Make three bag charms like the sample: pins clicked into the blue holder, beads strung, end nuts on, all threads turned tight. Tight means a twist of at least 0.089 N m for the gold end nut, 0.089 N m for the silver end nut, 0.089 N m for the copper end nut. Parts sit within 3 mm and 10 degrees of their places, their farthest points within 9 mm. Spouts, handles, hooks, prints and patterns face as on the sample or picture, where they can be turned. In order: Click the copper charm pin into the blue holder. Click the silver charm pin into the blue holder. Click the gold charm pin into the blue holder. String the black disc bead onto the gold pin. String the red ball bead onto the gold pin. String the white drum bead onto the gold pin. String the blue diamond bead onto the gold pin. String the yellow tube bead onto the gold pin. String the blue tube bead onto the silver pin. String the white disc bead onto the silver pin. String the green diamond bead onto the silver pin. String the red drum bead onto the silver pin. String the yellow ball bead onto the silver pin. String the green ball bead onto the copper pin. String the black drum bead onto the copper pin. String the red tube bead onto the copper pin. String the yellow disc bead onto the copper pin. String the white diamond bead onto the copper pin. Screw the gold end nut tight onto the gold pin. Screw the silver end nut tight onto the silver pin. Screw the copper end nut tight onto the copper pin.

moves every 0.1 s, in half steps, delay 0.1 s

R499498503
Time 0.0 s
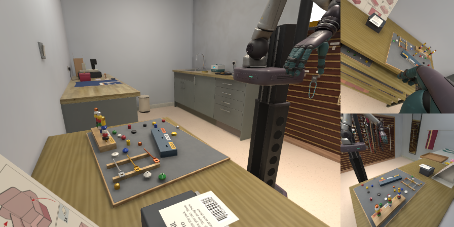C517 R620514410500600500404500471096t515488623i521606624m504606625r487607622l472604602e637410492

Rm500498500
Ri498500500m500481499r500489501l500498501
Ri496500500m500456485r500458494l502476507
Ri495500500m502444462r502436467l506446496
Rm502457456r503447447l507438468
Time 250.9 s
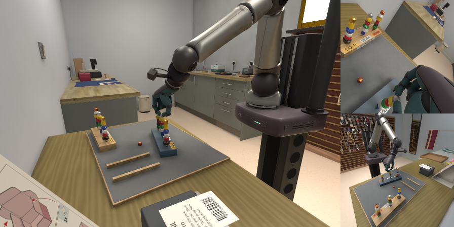C517 R492553414500600500440500580003t515534607i519557609m507545563r490543556l478542551e583456418

R503500505500532500500
R503500505500536500500
R502500503500536500500
R502500503500534500500
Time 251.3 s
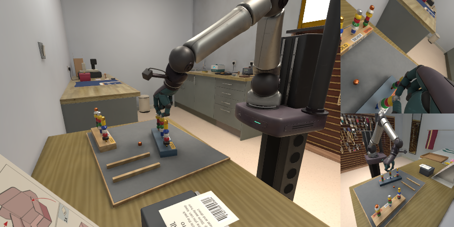C517 R492553414500600500453500588003t515534607i519557609m507545563r490543556l478542551e581458415

R502500503500524500500
hold
Rt510525482i506477481
hold
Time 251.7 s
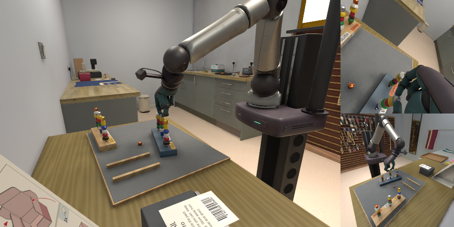C517 R492553414500600500467500594002t514534607i519557609m507545563r490543556l478542551e579460412

hold
R501500502500514500500
R501500502500524500500
R499500503500534500500
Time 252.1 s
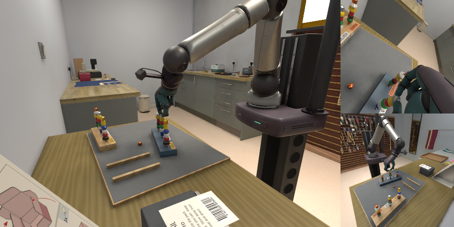C517 R493553414500600500469500595002t515534607i518557609m507545563r490543556l478542551e579460412

R499500503498536501500i506477482
R501500502498536501500
R502500503500534500500
R501500502500524500500
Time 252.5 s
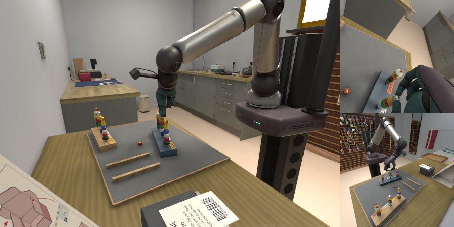C517 R492553414500600500488500599003t516534607i518557609m507545563r490543556l478542551e576464409

R501500502
hold
hold
Rt508520488i504482487
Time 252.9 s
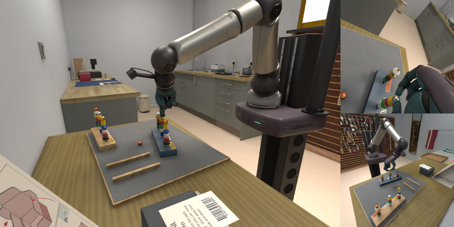C517 R492553414500600500498500600002t515534607i519557609m507545563r490543556l478542551e574465408

R501498502t503507496i501493496
Rt500499500i500501500
Rt500496500i500503500
Rt500494500i500505500
R502498503t501491501i499511499m500499505r500499502l500499504
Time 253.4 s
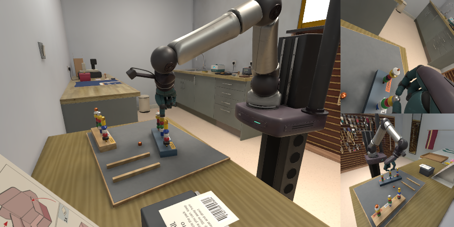C517 R492553414500600500499500600006t515531607i519559609m507545563r490543556l478542551e574465408

Rt502497499i499507499m500498507r500498506l500499503
Rm500498507r500499504l501498506
Rm500500506l500500503
Rt500498500i499503500m500500505r500498503l500500503
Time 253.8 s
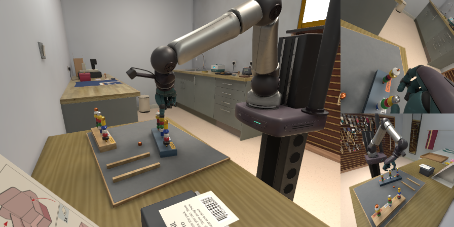C517 R492553414500600500499500600013t517527607i518567608m507543570r490541561l478540555e574465408

Rt500498500r500498504l500500502
R501496502500492500500i500502500
R500496504500454500500r500500502
R500494504500410500500r500501502l500500501
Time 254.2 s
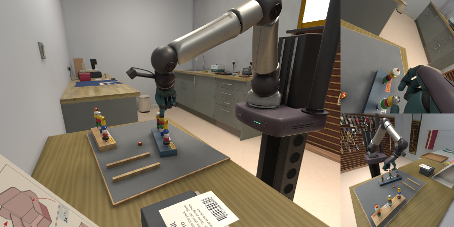C517 R492553414500600500496500600016t517525607i517569608m507543574r490539565l478540558e574465408

R501494506500378500500
R502494503500366500500
R501496502500362500500
R500498500498366501500l501499501
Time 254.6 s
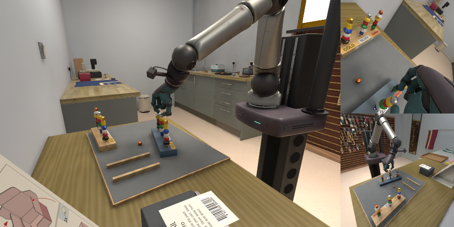C517 R492552415501600500432500574016t517525606i517569608m507543574r490540566l478540559e583455418

R501496502498384501500
R501496502499404503500
R501496502499418503500
R499496503498424501500
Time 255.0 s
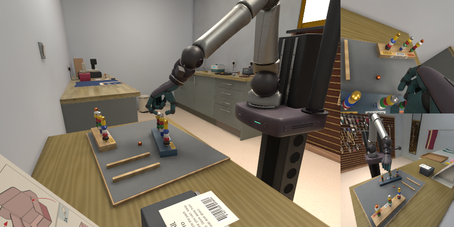C517 R492552414501600500401501514016t517525606i517569608m507543574r490540566l479539560e587448434

R498496505498430501500
R498496505498432501500e473498579
R499496503498434501500
R500496500498434501500e466506579
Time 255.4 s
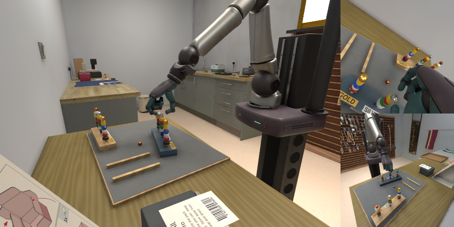C517 R492552415501600500404501472016t517525606i517569608m507543574r490540566l479539560e584446448

R501496502500430500500e462512579
R501496502500424500500
R500496500498418501500
R500496500498404501500
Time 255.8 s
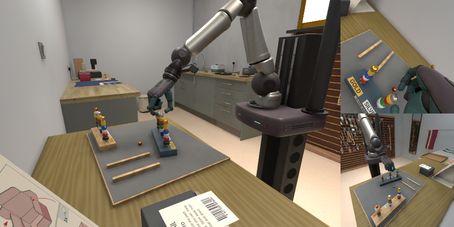C517 R492552414501600501424501435016t517525606i517569608m507543574r490540566l479539560e577448461

R500496500498386501500
R500496500498372501500e405570572
R500496500497366499500
R496496500499394498500
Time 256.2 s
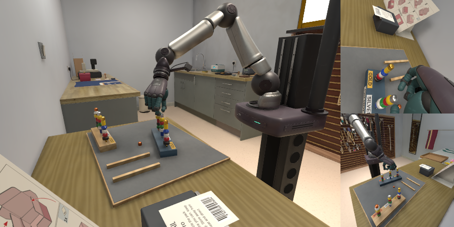C517 R491551414500600500482500402016t517525606i517569608m507543574r490540566l479539560e564457476

R488498500499438498500
R473520497500472500500
R457548492500486500500
R440576488502488499500
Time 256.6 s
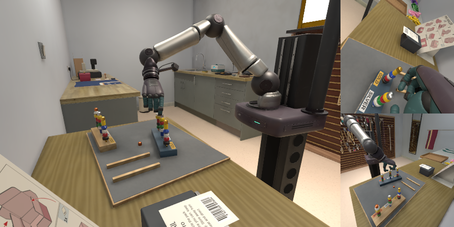C517 R488552413500600499521499402016t517525606i517569608m507543574r490540566l479539560e552467479

R431588488502488499500
R433588487500488500500
R439582489501490502500
R450570489501490502500
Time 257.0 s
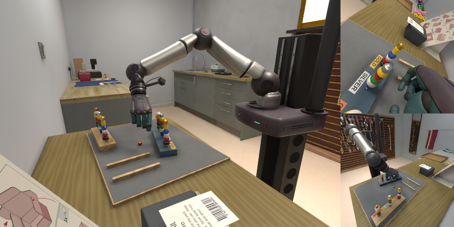C517 R476567411501600500528499404016t517525606i517569608m507543574r490540566l479539560e538480475

R464554493
R479534496
R493516499498498501500
hold
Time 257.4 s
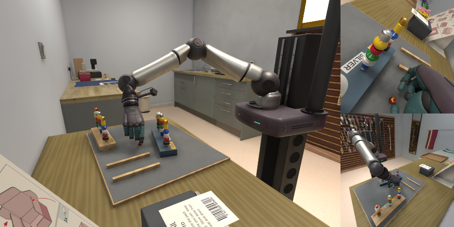C517 R470576410501600500532500405016t517525606i517569608m507543574r490540566l479539560e531491471

hold
hold
R502512499t500505500i500495500
R503524496501500502500
R503528496i500495500
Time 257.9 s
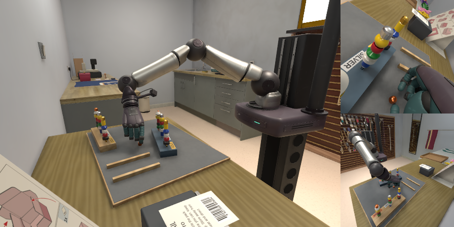C517 R470577410500600499532499405015t517526606i517568608m507543574r490540566l479539560e530492471

R502520499i501495500
Ri501495500
R501504502t501501500i501495500
Rt500503500i500495500
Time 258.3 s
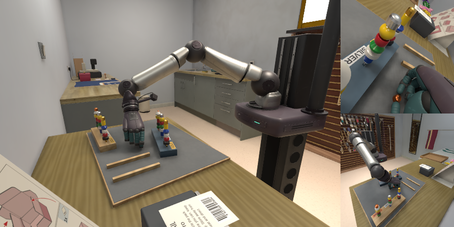C517 R470581409500600500532500405007t517530607i518562608m507543574r490540566l479539560e529494471

Rt500504500i500495500
Rt500502500i500499500
Rt501501498i501498498m500500499r500500499l500500499
Rt501503497i501496497m500500497r500500497l500500497
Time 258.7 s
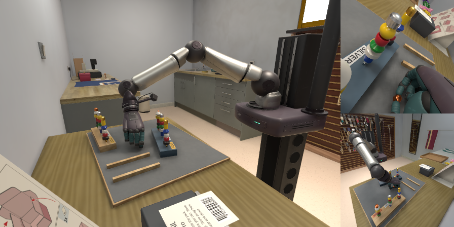C517 R470581409500600500532500405004t517532607i518558609m507543574r490540566l479539560e529494471

Rl501500497
Rt500502499i500497499m500500497r500500497
R503494501m500500497r500500497l500501498
R503476501500496500500t499501500
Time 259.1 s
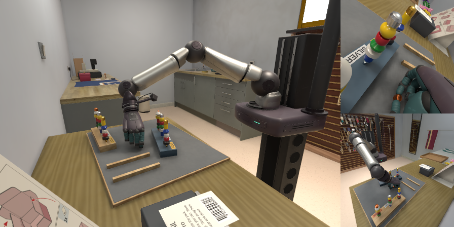C517 R470582409500600500532500405003t518533606i518558608m507543571r490540563l479539557e529494471

R503452501500492500500m500500498r500501498
R504422503500480500500
R508404507500466500500
R517396518500458500500
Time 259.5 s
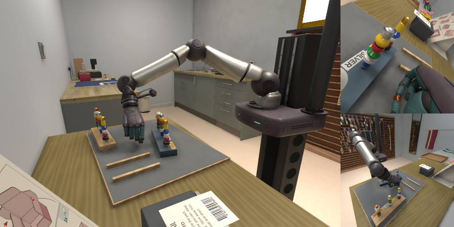C517 R470575410500600500537500407003t517533607i518558608m507544568r490541561l479540555e530492471

R528400530500454500500
R540410546500454500500
R552424560502454499500i501496498l500500499
R560442570502454499500t500502498m500501499r499501499
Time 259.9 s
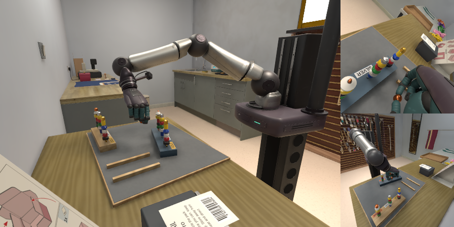C517 R474558414499600500560500420003t517533607i518558608m507544568r490541561l479540555e533487470

R563458572501454497500i501495498m500501498r499501498l500501498
R553484562499462498500
R540504546499470498500m500500498r500501498
R524512526502482499500l501500499
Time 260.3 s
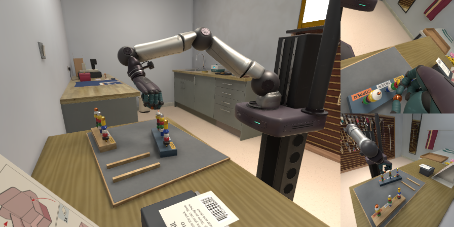C517 R484550426499600500579500439003t517533606i519558608m507545566r490542559l478541554e538480475

Rt500501499i500496498r500500499
Ri500497498m500500501r500499501l501500500
Rl500500501
Rm500500502
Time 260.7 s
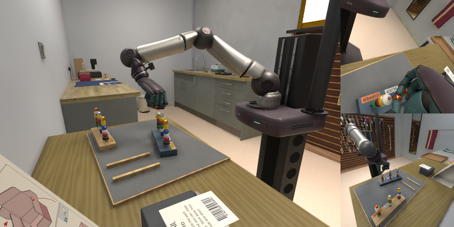C517 R486551429500600500584500445003t517533606i518558608m507544565r490542558l479541553e539480476

Rr500500501l500499501
hold
R503500505
R508502509
R510506513
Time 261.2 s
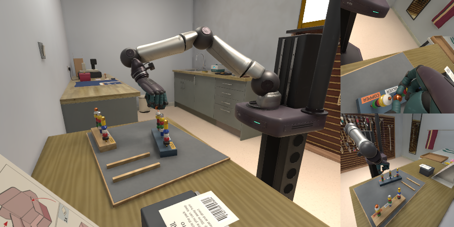C517 R487551429500600500584500445003t517533606i518558608m507544567r490542560l478540554e539480476

R508506509
R504506507
R502508503
R504508503
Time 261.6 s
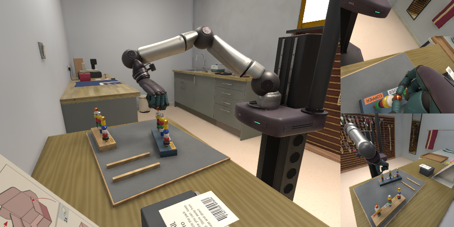C517 R487553431500600500584500445003t517533606i518558608m507544567r490542560l478540554e540479477

R503508501
R504506503
hold
R504502503
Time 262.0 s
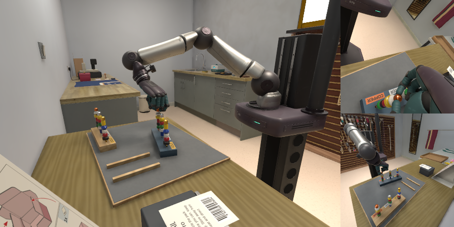C517 R488554431500600500584500445003t517533606i518559608m507544567r490542560l478540554e540480477

hold
hold
hold
R500500500498542501500
R500500500498586501500
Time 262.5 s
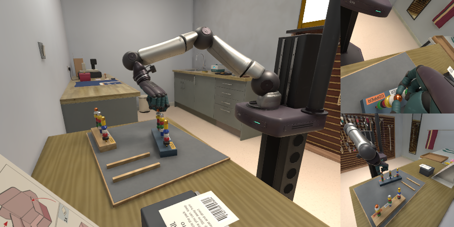C517 R488554431500600500583500445003t517533606i518558608m507544567r490542560l478540554e540479478

R501500502498620501500
R502500503500628500500
R502500503500630500500
R499498503498632501500i501496499
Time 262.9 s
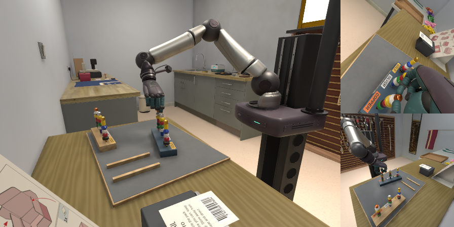C517 R487555431500600501530501405003t517533606i518558607m507544567r490542560l478540554e550471484

R502500503498632501500l501501500
R502500503498632501500t501502499i501495498m500500499r500500499l501501499
R502500503500628500500m500500498r500501498
R502500503500624500500
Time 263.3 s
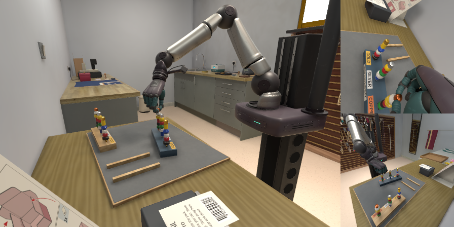C517 R487555431501600500454500411003t517533606i519558607m507544567r490542559l479541554e566457481

R502500503501606502500l500500499
R504498503499586503500t500502499m500500499r500500499
R504498503499570503500
R503498501501564502500e529484417
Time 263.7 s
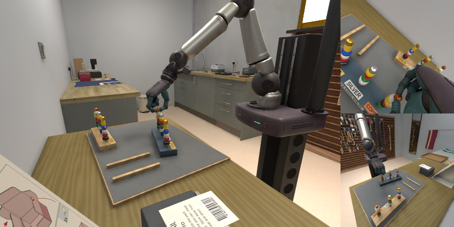C517 R487555432501600500411501455003t518533606i519558607m507544565r490542558l479541553e577449465

R503498501501560502500
R503498501501558502500e523496414
R503498501500558500500
R503498501500558500500e519506419
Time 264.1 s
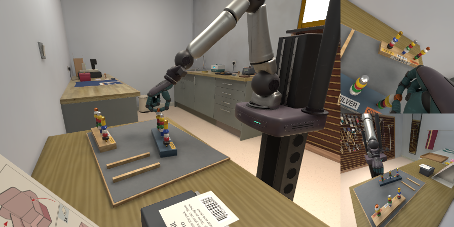C517 R488555432500600500401500489003t517533606i519558607m507544565r490542558l478541552e581447451

R503498501500562500500
R501500502502572499500e510516412
R501498502503584501500
R501498502503596501500
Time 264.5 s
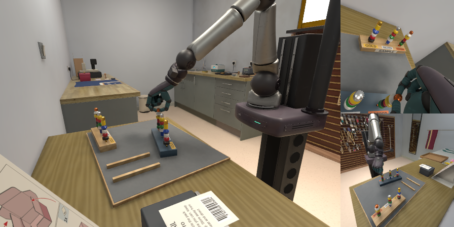C517 R488555432501600499404501528003t517533606i519558607m507544565r490542558l478541552e584448436

R502498503503610501500
R504498503500622500500
R503498501500628500500
R504500500500630500500
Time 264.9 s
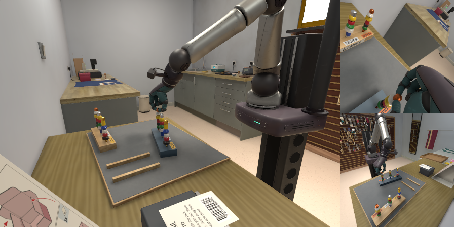C517 R488554432500600499442500582003t517533607i519558608m507544565r490542558l478541552e583455418

R503500498501630497500
R503500498499630498500
R503500498499630498500
R504502500498630497500
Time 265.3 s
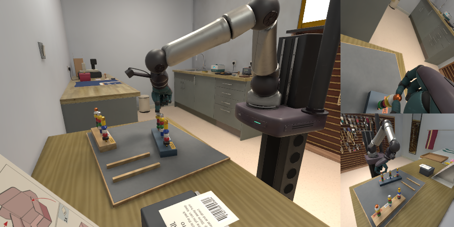C517 R488554432499600500517500599003t517533607i519558608m507544565r490542558l478541552e571468406

R503502501496630497500
R503500501496610497500
R501500502496570497500
hold
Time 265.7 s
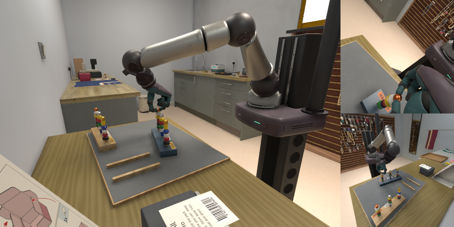C517 R488554431499600501578500563003t517533607i519558608m507544565r490542558l478541552e556480407

hold
Ri501496498
Ri500496499
Rm500500501
hold
